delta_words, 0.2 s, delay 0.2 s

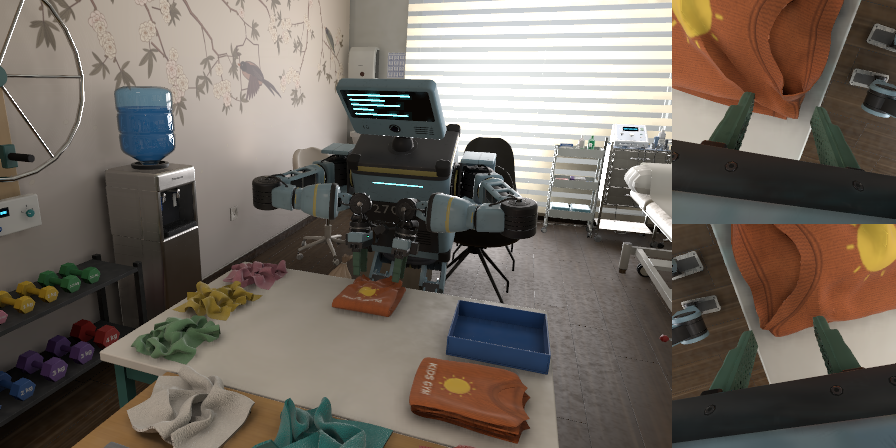R 85 569 1424, 1 98 -20, -36 -18 -91, 57. L 200 570 1378, -13 98 -15, 34 18 92, 58. Base. Camera 1420, 0 28 96, 100 -2 0

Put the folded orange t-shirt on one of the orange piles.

R down 26 near 2 tipaway 1 tipleft 1 L left 1 down 25 near 2 tipright 1
